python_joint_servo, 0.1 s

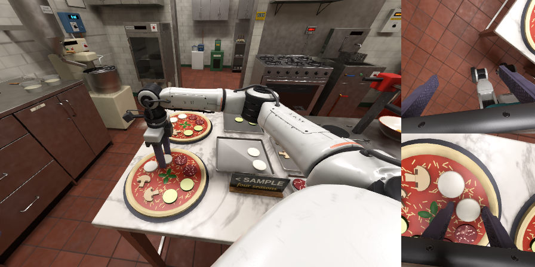R joints 86 32 -85 83 -94 93 3, 528 -173 25, 0 0 -100, 74 -67 0, 60. L joints 137 49 -111 113 123 -93 60, 369 213 211, 0 0 -100, 0 -100 0, 128. Torso joints 363. Base. Head -37 38. Camera 139 -52 445, 63 -48 -61, -61 -80 0
right.servo_j([1.500, 0.566, -1.475, 1.453, -1.640, 1.623, 0.049])
right.gripper.move(0.060)
left.servo_j([2.395, 0.854, -1.943, 1.980, 2.155, -1.626, 1.040])
left.gripper.move(0.128)
torso.move(0.363)
base.move(0.000, 0.000, 0.000)
head.move(-0.651, 0.660)

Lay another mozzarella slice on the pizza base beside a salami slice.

right.servo_j([1.523, 0.565, -1.464, 1.456, -1.624, 1.649, 0.053])
right.gripper.move(0.065)
left.servo_j([2.395, 0.855, -1.943, 1.980, 2.155, -1.626, 1.040])
